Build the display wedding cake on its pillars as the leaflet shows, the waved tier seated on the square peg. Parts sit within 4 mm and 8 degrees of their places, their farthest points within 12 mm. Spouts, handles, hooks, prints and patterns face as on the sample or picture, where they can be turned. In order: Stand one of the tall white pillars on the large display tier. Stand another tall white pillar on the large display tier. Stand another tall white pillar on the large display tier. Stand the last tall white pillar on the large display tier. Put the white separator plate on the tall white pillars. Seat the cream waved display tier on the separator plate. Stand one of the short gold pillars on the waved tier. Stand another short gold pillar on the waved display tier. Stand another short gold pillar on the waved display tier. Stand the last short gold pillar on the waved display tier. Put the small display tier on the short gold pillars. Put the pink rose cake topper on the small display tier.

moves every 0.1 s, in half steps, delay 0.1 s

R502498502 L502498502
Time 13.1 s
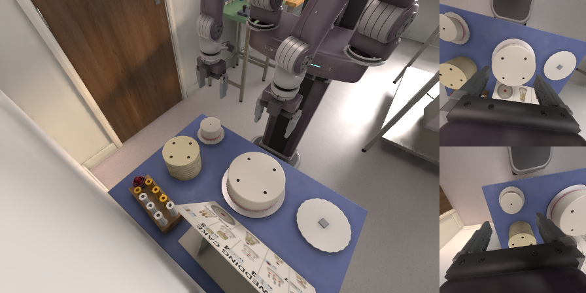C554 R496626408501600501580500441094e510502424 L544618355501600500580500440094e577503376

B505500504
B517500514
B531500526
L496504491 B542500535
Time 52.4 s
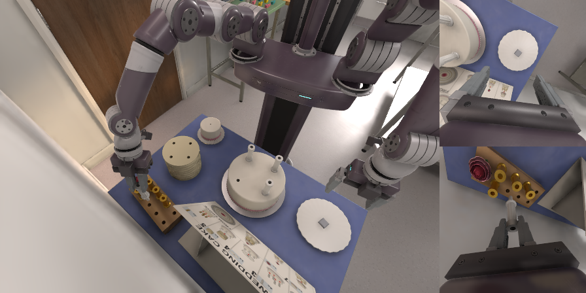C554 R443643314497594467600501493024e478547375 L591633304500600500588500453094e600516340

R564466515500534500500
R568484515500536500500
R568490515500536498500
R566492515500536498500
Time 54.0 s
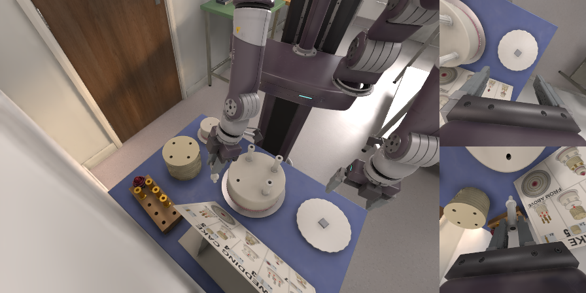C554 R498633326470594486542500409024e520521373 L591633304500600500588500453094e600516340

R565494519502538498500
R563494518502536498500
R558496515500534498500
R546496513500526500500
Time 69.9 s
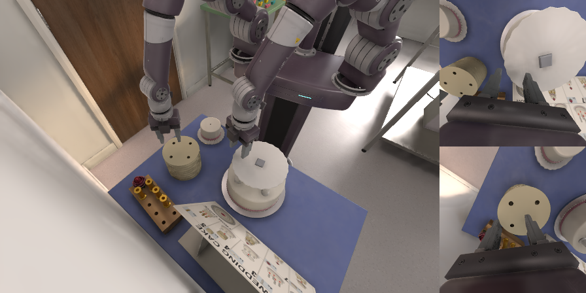C554 R458648365501600501599499513051e481528387 L519637346500600499562499421047e558524364

R488508500500462500500 L453516522500536502503
R488506500500462500500 L453518522500534500500
R486506503498464502503 L451520520500534500500
R486506503498464502500 L451526522500534502500
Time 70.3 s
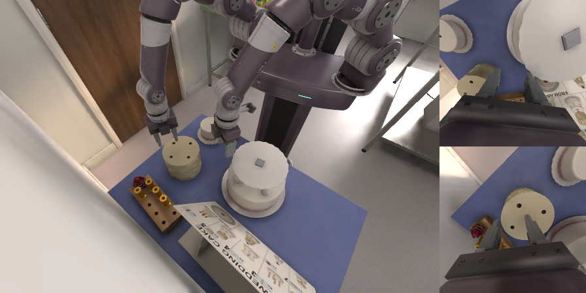C554 R454650365500600501589500545051e479531387 L507641352501600500535500406053e551531366

R488506502500462500500 L453530522500534502504
R488506502500462500500 L453536522500536502500
R488508500500464502503 L453540522500536502500
R488508502500464502500 L455538519500534502500
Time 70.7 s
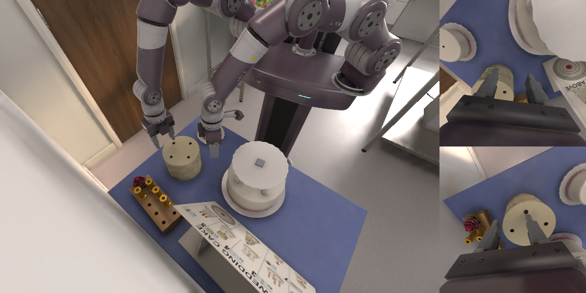C554 R451652365500600500573500568057e477533388 L496649357501600500509500400057e544541369

R486506503500462500500 L457536519500530502503
R488506502500462500500 L468528515498524502500
R488506500500462502500 L482518510498516502500
R488506500500464502500 L491506506
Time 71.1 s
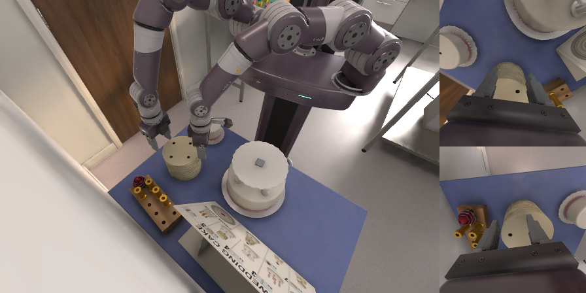C554 R448654366500600500551500586057e475535388 L488656360501600500488500401060e538552371

R488506502500464500503 L500500502500502502500
R488506502500464500500
R488506502500466502500
R490504502500474502500
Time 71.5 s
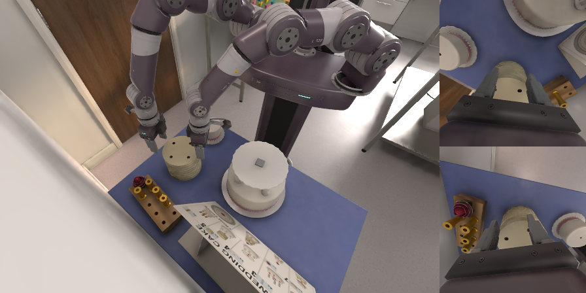C554 R444656366500600500525500597060e473538388 L487657361500600500486500401060e538553371

R496502501500484500500
R500500500500492500500
hold
hold
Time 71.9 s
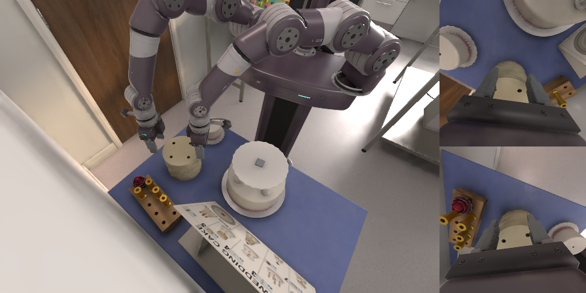C554 R443657366500600501514499599060e472539388 L487657361500600500486500401060e538553371

hold
hold
R504496501
R506496501 L504498499
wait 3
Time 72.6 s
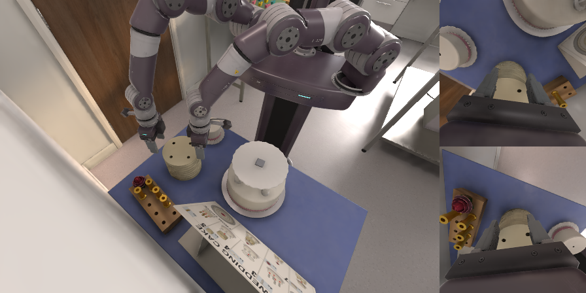C554 R443657366500600500515500599060e472539388 L487657360500600500486500401060e538553371

R502516500498498500500 L501516504
R504536499 L501536506500500498500
R504552499 L499552504
R502562502 L500562502
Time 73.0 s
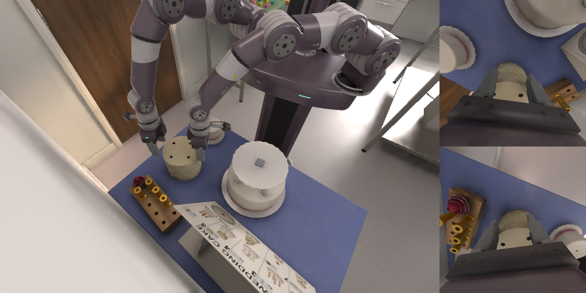C554 R444662366500600500514500599060e471542387 L487662361501600500486500401060e537556371

R502564502 L502564502
R504558501 L502558502
R506542501 L502544502
R506526501 L500528500
